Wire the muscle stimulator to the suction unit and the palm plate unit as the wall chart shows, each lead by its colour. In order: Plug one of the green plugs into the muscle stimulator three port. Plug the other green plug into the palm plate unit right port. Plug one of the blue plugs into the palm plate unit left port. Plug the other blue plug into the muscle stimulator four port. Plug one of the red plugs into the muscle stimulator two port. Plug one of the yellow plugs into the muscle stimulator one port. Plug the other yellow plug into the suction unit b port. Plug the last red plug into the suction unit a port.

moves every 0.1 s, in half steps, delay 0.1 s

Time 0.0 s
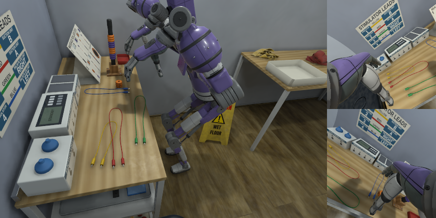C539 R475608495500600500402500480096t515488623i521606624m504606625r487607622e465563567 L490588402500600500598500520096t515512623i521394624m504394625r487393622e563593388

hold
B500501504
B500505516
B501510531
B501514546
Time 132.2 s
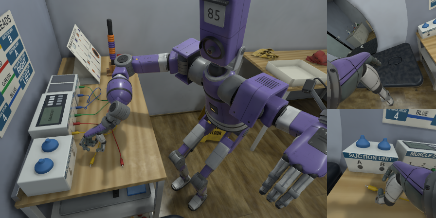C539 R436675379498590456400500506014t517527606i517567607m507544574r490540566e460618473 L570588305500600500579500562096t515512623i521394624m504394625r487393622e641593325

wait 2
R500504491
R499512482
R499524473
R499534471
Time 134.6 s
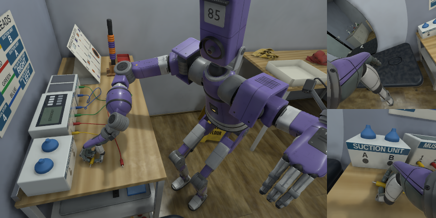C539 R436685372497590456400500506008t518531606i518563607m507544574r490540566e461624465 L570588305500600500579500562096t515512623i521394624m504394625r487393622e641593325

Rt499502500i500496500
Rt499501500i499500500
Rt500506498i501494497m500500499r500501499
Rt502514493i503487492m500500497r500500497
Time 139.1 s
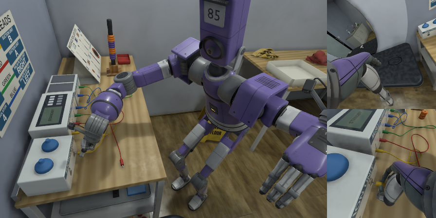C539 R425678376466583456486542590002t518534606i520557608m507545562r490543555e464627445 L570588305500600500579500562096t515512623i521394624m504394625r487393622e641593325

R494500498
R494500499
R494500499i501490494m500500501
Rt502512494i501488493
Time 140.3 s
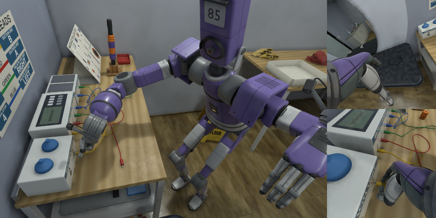C539 R424678376466583456486542590001t518535606i519557607m507545563r490543555e465626444 L570588305500600500579500562096t515512623i521394624m504394625r487393622e641593325

R484500497
R481498498
R479498498
R477498497
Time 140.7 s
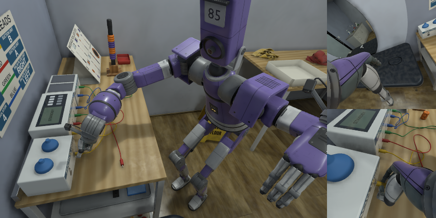C539 R422678375466583456486542590001t517535605i518557607m507545563r490543555e465626443 L570588305500600500579500562096t515512623i521394624m504394625r487393622e641593325

R482498496
R486498498t503519489i504481487
R489498500
R495500502
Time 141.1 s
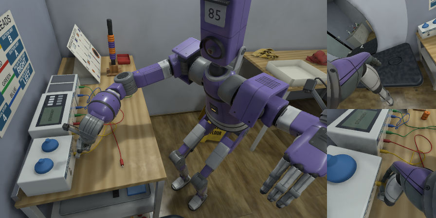C539 R421678375466583456486542590001t516535605i518557608m507545563r490543555e465625442 L570588305500600500579500562096t515512623i521394624m504394625r487393622e641593325

R499500502
R501500503
R502500501
R502500501
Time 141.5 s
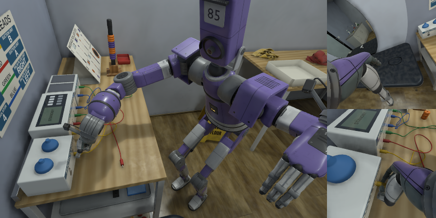C539 R421678375466583456486542590001t517535606i519557608m507545563r490543555e465626443 L570588305500600500579500562096t515512623i521394624m504394625r487393622e641593325

Rt503518489i503483488
Rt502513492i502487492m500501499
Rt501509495i501491495m500501498r499500499
Rt501509495m500500499
Rt501511494i501488493r499500500
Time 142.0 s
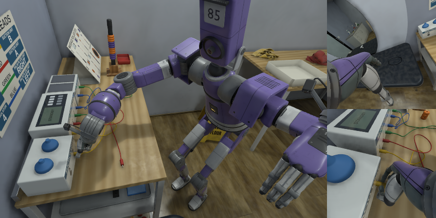C539 R421678375466583456487542590002t518535606i520557608m507546562r490544555e465626443 L570588305500600500579500562096t515512623i521394624m504394625r487393622e641593325

Rt501508495i502491495r500500501
Rt501506497i501493497
Rt500502499i500498499r500500499
Rt500499500i500501500r500500499
Rt500499500
Rt500498500i500501500
Rt500497500i500502500
Rt500494500i499507500m500500502r500499502
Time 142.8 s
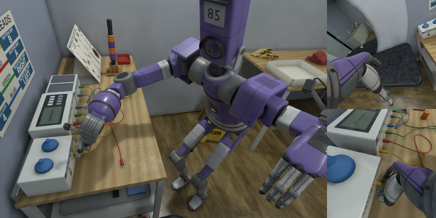C539 R421678375466583456486542590004t517533606i518559608m507545562r489543554e465626443 L570588305500600500579500562096t515512623i521394624m504394625r487393622e641593325

Rt500493501i499508499m500499506r501497506
Rt500497500r501497507
Ri500502500m499500506r501498506
Rm499500506r500500505
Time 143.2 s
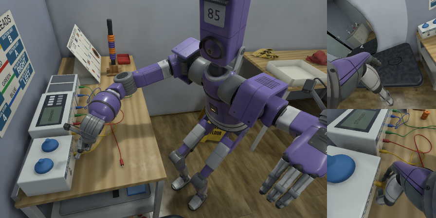C539 R421678375466583456486542590015t517526607i517567607m507544567r490541560e465626443 L570588305500600500579500562096t515512623i521394624m504394625r487393622e641593325

R501494503502494501500m500500505r500500504
R504488506503486503500m500499504
R510478511504476506500
R516470513505468509500
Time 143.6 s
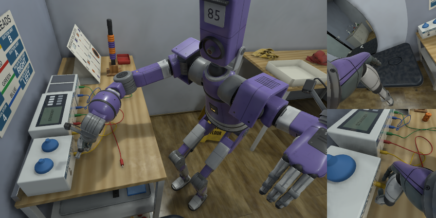C539 R421677375467583455484541589014t517527606i518567608m506544573r490540565e464625444 L570588305500600500579500562096t515512623i521394624m504394625r487393622e641593325

R520468513505464509500
R526472511506464507500
R530474511506464507500
R533478510505464509500
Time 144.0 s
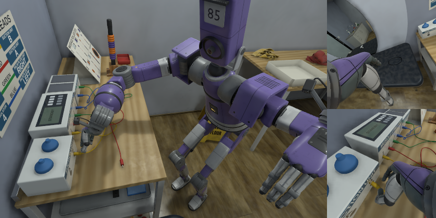C539 R426671378473583451460537584014t517527606i518567608m506543574r490540566e461623454 L570588305500600500579500562096t515512623i521394624m504394625r487393622e641593325

R534482506505464509500
R537484505506464507500
R538486503508462508500
R540490504507462509500
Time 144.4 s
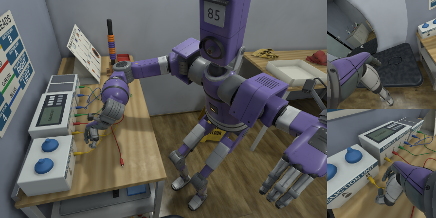C539 R433666380481583448437530572014t517527606i518567608m506543574r490540566e460620461 L570588305500600500579500562096t515512623i521394624m504394625r487393622e641593325

R540492502505464509500
R539494502505464509500
R539496500506464507500
R539498500506464507500
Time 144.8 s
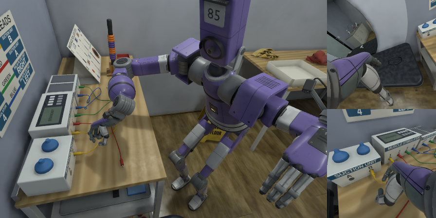C539 R443664380491585448416521550014t517527606i518567608m506543574r490540566e460619467 L570588305500600500579500562096t515512623i521394624m504394625r487393622e641593325

R542500499505464509500
R541502500505464509500
R540504498506462507500
R538508497506464507500
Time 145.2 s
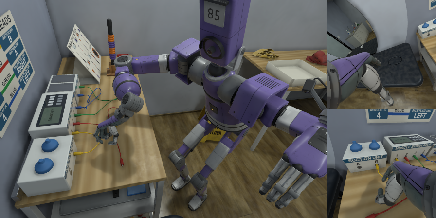C539 R452664381499587450404514526014t517527606i518567608m506543574r490540566e460618471 L570588305500600500579500562096t515512623i521394624m504394625r487393622e641593325

R538512497505464509500
R537516494505464509500
R533524495505464509500
R527528494505462509500
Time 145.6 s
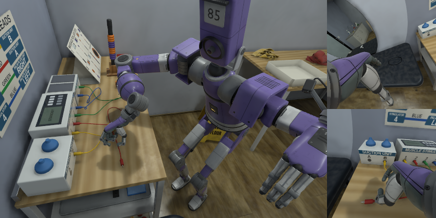C539 R461666380506589455400507500014t517527606i518567608m506543574r490540566e460619474 L570588305500600500579500562096t515512623i521394624m504394625r487393622e641593325

R518530493506464507500
R510528491506466507500e500498511
R504522495504474506500e499494506
R501510498502484505500
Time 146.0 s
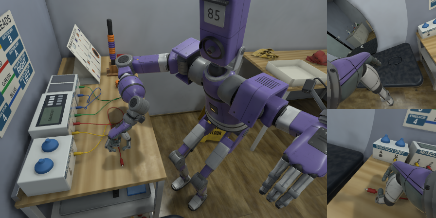C539 R465673379512592462404502473014t517527606i518567608m506543574r490540566e461620476 L570588305500600500579500562096t515512623i521394624m504394625r487393622e641593325

R500504500
R500502500500498500500
hold
hold
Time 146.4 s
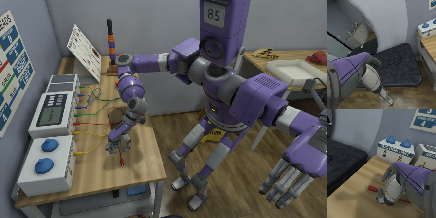C539 R465674378513592463406500466014t517527606i518567608m506543574r490540566e461619476 L570588305500600500579500562096t515512623i521394624m504394625r487393622e641593325

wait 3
R503506493
R506516485
R507528479
R509536475
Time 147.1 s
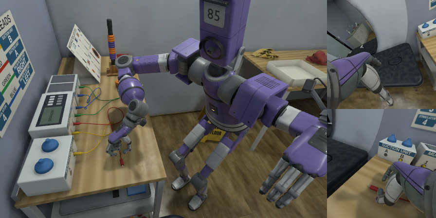C539 R466676377513592463406500466014t517527606i518567608m506543574r490540566e461620475 L570588305500600500579500562096t515512623i521394624m504394625r487393622e641593325

R506538481
R505536489500502500500
R502526494
R501514498
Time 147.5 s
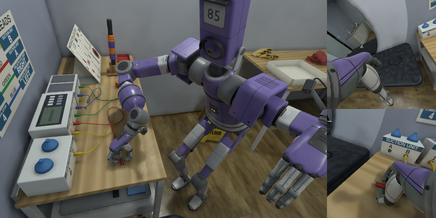C539 R468685373513592463406500467014t517527606i518567608m506543574r490540566e462625470 L570588305500600500579500562096t515512623i521394624m504394625r487393622e641593325

R500506500
R500506500
hold
Ri499500500
hold
Rt499500501
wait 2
Rt500505501i500495501
hold
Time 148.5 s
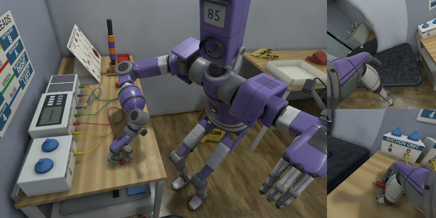C539 R467685373513592463406500467013t517527606i517567607m506543574r490540566e462626469 L570588305500600500579500562096t515512623i521394624m504394625r487393622e641593325

Ri501495500
Ri501495500
Ri501495500
Rt499502500i500495500
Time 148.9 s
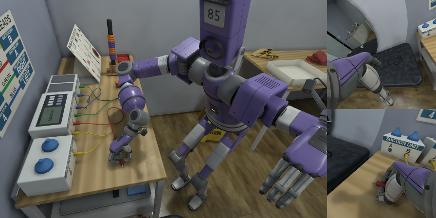C539 R467685373513592463406500467005t518532606i518560608m506543574r490540566e462626469 L570588305500600500579500562096t515512623i521394624m504394625r487393622e641593325

Rt499503500i500495500
Rt500502498i501497498
Rt501510495i502490494m500500498r500500498
Rt502518490i504484489m500500497r500500497
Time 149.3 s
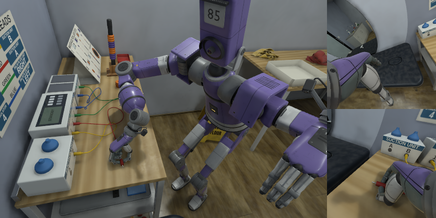C539 R467685373513592463406500467003t518532606i519557607m506543574r490540565e462626469 L570588305500600500579500562096t515512623i521394624m504394625r487393622e641593325

R502502501499504497500t502519489i504483488m500500497r500500497
R501496503498510495500t502520489i504482488m500500497r500500497
R499484502496518494500i504482489m500500497r500500497
R498470499495526491500t501515493i503485492m500500497r500500497
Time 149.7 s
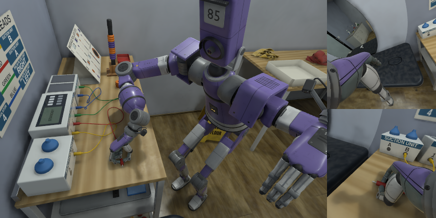C539 R467685373513591462404502472000t518535605i519557607m506543570r490540561e462626469 L570588305500600500579500562096t515512623i521394624m504394625r487393622e641593325

R497464497494532489500t501511495i502488494m500500497r500500497
R493462497493534486500t501508496i502491495m500500497r500501497
R489464495493534486500m500500497
R486466492493534486500m500500497r500501498
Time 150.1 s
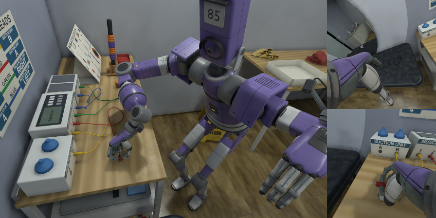C539 R466677372511588454401510495001t517534606i521557608m506543566r490541558e462626467 L570588305500600500579500562096t515512623i521394624m504394625r487393622e641593325

R481472488494534489500m500501498r500501499
R477478483494534489500t502510495i501490495m500501498
R473482482492534488500t502509495m500501499r499502499
R471490481493534486500t502510495m500501499e500498474
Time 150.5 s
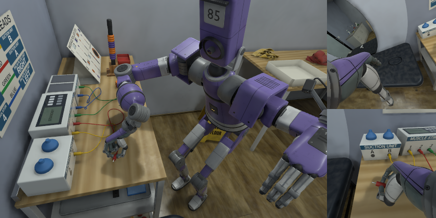C539 R462671369507585448404520519002t518534606i520557608m506544563r490542556e462626462 L570588305500600500579500562096t515512623i521394624m504394625r487393622e641593325

R471496481493534486500t502512494i501488493e502498470
R469498480494534489500t501511494
R470504478494534489500t502512494
R470506478492534488500t503510494i497490494
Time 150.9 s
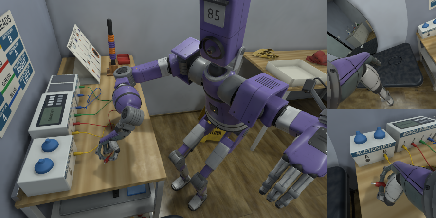C539 R455670365501582442414530541001t517534606i524556607m506545562r489544555e462626456 L570588305500600500579500562096t515512623i521394624m504394625r487393622e641593325

R469506480492534488500t504512493i497489493
R469508482494534489500t504514492i498486492
R469510482494532489500t503516491i503485491
R468510484492534488500t502518489i504483489
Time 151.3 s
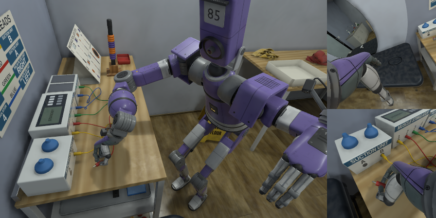C539 R448672360493579439430540559002t519534606i519556608m506545562r489544555e464628449 L570588305500600500579500562096t515512623i521394624m504394625r487393622e641593325

R468510484493534486500t502520487i504482487
R469512486493534486500i504482488
R469512486492534488500
R467514486492534488500
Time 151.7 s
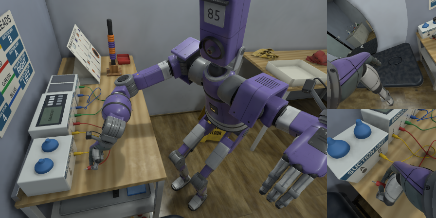C539 R441674357485577438452550572001t519535606i519556608m506545562r489544555e466629442 L570588305500600500579500562096t515512623i521394624m504394625r487393622e641593325

R470512489494534489500
R473512493494534489500
R481510494493528491500
R488506497494520493500
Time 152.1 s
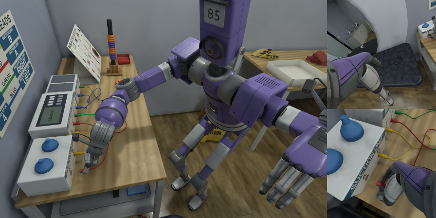C539 R434677354477575439476557579001t519535606i519557608m506545562r489544555e469630436 L570588305500600500579500562096t515512623i521394624m504394625r487393622e641593325

R492504499497512497500t502518489i504483489
Rt502514492i503487492m500500499
Rt501509495i502491495r500500499
R500498500500500500500t501508496
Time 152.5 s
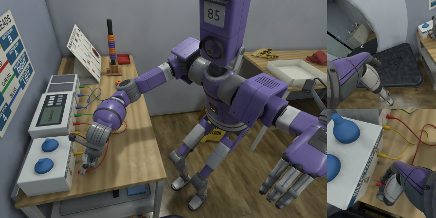C539 R433678354474575439483559579001t519535606i519557608m506545562r489544555e470630434 L570588305500600500579500562096t515512623i521394624m504394625r487393622e641593325

hold
R500500500m500500501r500500501
hold
hold
R494500499501500498500
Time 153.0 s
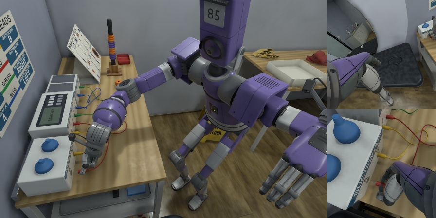C539 R433678354474575439483559579002t519534606i519557608m506545562r489544555e469630434 L570588305500600500579500562096t515512623i521394624m504394625r487393622e641593325

R487500499
R487498499501500498500
R490500498
R490500498
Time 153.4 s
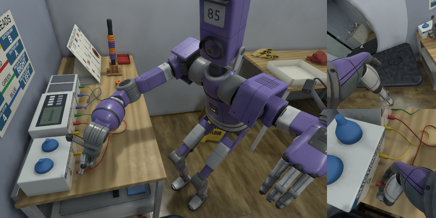C539 R431678354475575439484559579002t519534606i519557608m506545562r489544556e470629432 L570588305500600500579500562096t515512623i521394624m504394625r487393622e641593325

R490500498
R492500499
R494500499
R494500499
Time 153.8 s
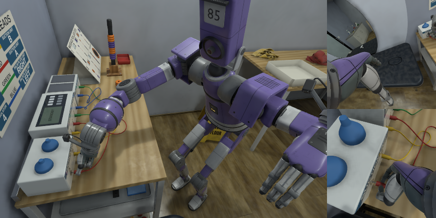C539 R429678353475576439484559580002t519534606i519557608m506545562r489544556e470628431 L570588305500600500579500562096t515512623i521394624m504394625r487393622e641593325

R494500499t501510495
Rt502512493i502488493
R496498498t502514492i502486491
Rt502516491i503485490
